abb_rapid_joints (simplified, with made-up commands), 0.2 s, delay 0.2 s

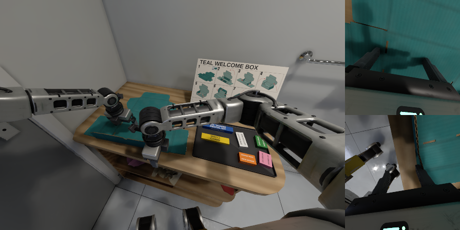R joints 70 13 -92 106 70 -89 23, 329 17 51, -1 0 -100, 94 -34 -1, 64. L joints 88 30 -117 75 91 -55 27, 541 176 16, 14 -5 -99, -34 -94 0, 110. Torso joints 399. Base. Head -8 46. Camera 118 -12 493, 69 -10 -72, -14 -99 0
T_ROB_R: MoveAbsJ [70.0,13.4,-91.8,105.5,70.0,-89.1,22.8], v10, fine, tool0;
T_ROB_R: g_MoveTo 64.4;
T_ROB_L: MoveAbsJ [87.9,29.6,-117.1,75.4,91.5,-54.7,27.0], v10, fine, tool0;
T_ROB_L: g_MoveTo 110.0;
Set_torso [398.7];
Set_base [0.0,0.0,0.0];
Set_head [-8.2,45.8];

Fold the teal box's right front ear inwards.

T_ROB_R: MoveAbsJ [70.9,10.2,-90.4,94.4,71.6,-88.0,14.8], v300, fine, tool0;
T_ROB_R: g_MoveTo 76.7;
T_ROB_L: MoveAbsJ [87.2,29.4,-117.4,74.9,91.5,-54.5,26.3], v40, fine, tool0;
Set_base [0.1,0.0,0.0];
Set_head [-8.4,45.6];
